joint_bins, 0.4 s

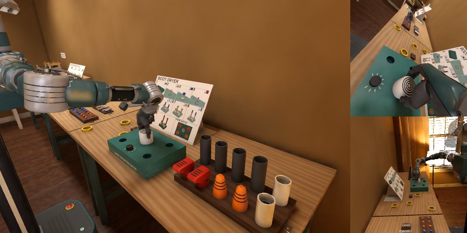R joints 59 88 -73 93 126 -65 -85, 421 -405 105, 4 -2 -100, 26 97 -1, 52, tips 15 14 124, 23 80 126, 6 80 125, -10 43 56, -22 42 51. Torso joints 611. Base. Camera -3 -1101 498, 60 70 -37, 74 -67 -5

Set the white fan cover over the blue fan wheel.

128 128 128 127 128 128 128 144 126 101 134 129 143 130 128 142 131 128 128 128 128 128 128 128 128 128 128
